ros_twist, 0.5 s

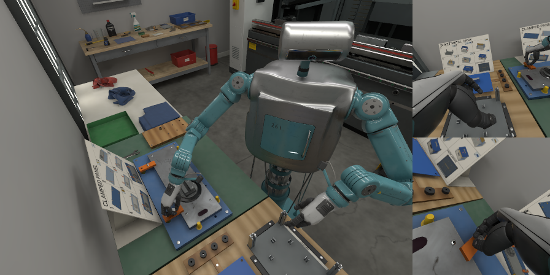R 560 -308 49, -1 1 -100, 99 -15 -1, 6, tips 17 38 123, 24 53 125, 6 64 126. L 441 114 172, -10 -49 -87, -98 19 1, 37, tips 15 -11 124, 15 -82 126, 6 -44 74. Base. Camera 868 82 828, -64 -42 -65, -50 86 -7

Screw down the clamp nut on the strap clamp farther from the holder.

right_twist: {linear: {x: 0.002, y: 0.002, z: 0.000}, angular: {x: 0.00, y: 0.01, z: -2.20}}
right_gripper: {position: 0.000}
right_thumb: {thumb_x: 0.000, thumb_y: 0.000, thumb_z: 0.000}
right_index: {index_x: 0.000, index_y: 0.000, index_z: 0.000}
right_middle: {middle_x: 0.001, middle_y: -0.001, middle_z: -0.001}
left_twist: {linear: {x: 0.000, y: 0.000, z: 0.000}, angular: {x: 0.00, y: 0.00, z: 0.00}}
left_gripper: {position: 0.037}
left_thumb: {thumb_x: 0.000, thumb_y: 0.000, thumb_z: 0.000}
left_index: {index_x: 0.000, index_y: 0.000, index_z: 0.000}
left_middle: {middle_x: 0.000, middle_y: 0.000, middle_z: 0.000}
cmd_vel: {linear: {x: 0.000, y: 0.000}, angular: {z: 0.000}}
